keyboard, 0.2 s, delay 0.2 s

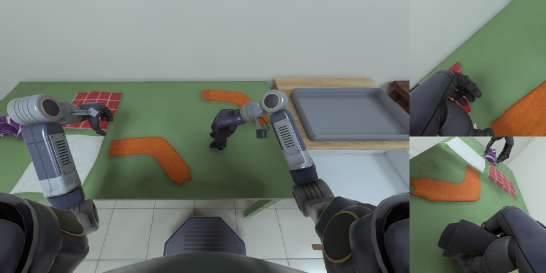R 61 520 356, -17 98 2, -98 -17 13, 14, tips 15 27 126, 22 56 127, 4 55 127, -13 52 122, -27 49 110. L -374 478 369, 0 100 0, 0 0 -100, 53, tips 15 -13 125, 21 -81 126, 4 -81 125, -13 -81 122, -27 -83 109. Base. Head 0 56. Camera 1411, 0 83 56, 100 0 0

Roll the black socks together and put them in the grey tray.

R> d24 r22 w2 e7 x14
